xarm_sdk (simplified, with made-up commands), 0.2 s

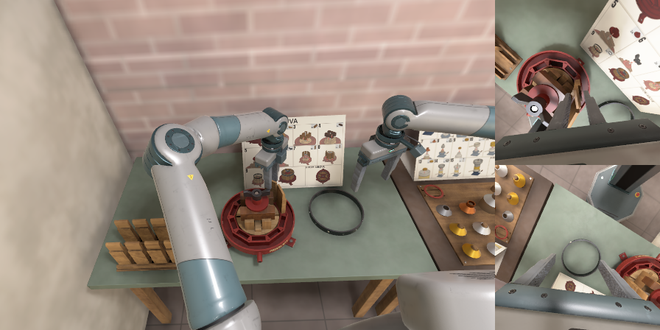R 546 -210 248, 0 0 -100, -24 97 0, 108. L 657 85 184, 0 0 -100, 72 -69 0, 32. Base. Camera 30 228 925, 70 -7 -71, -15 -99 -5
right.set_servo_cartesian([546.5, -210.3, 248.3, 179.9, 0.1, -166.3])
right.set_gripper_position(714)
left.set_servo_cartesian([657.1, 85.3, 184.0, -179.8, 0.1, 46.3])
left.set_gripper_position(213)
base.move(0.0, 0.0, 0.0)

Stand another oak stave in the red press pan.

right.set_servo_cartesian([546.4, -210.5, 248.3, 180.0, 0.1, -166.3])
left.set_servo_cartesian([656.5, 88.1, 213.2, -179.8, -0.1, 46.3])
